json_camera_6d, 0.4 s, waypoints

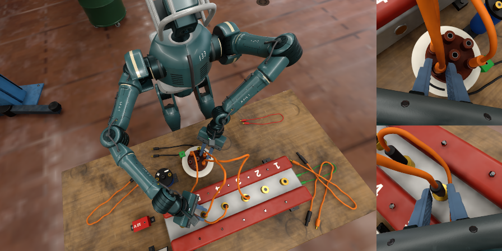R 55 348 692, 64 50 58, -34 87 -37, 25. L 75 131 788, -24 81 54, -86 -44 27, 23. Base. Camera 1711, -7 -43 -90
{"right": {"position": [0.055, 0.348, 0.692], "rotation": [0.686, -0.039, -0.727, -0.341, 0.865, -0.367], "gripper": 0.025}, "left": {"position": [0.075, 0.131, 0.788], "rotation": [-0.454, 0.400, -0.796, -0.859, -0.435, 0.271], "gripper": 0.023}, "base": [0.000, 0.000, 0.000]}

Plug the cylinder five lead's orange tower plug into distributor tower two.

{"right": {"position": [0.053, 0.348, 0.691], "rotation": [0.687, -0.036, -0.725, -0.342, 0.865, -0.367], "gripper": 0.025}, "left": {"position": [0.076, 0.129, 0.788], "rotation": [-0.454, 0.400, -0.796, -0.858, -0.436, 0.271], "gripper": 0.024}, "base": [0.000, 0.000, 0.000]}
